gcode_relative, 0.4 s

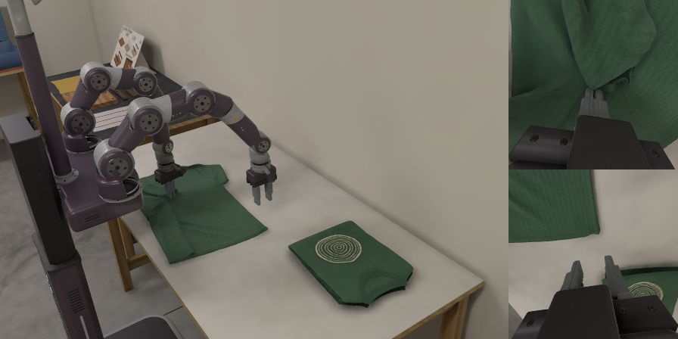R 523 -262 159, 0 0 -100, 100 0 0, 37. L 341 159 37, -1 0 -100, 98 17 -1, 3. Base. Camera -257 -1529 1137, 44 74 -50, 84 -54 -6

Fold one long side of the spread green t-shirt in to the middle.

T2 G91 G1 X-8.2 Y7.5 Z-8.3 A0.0 B-0.1 C-2.1 S17.5
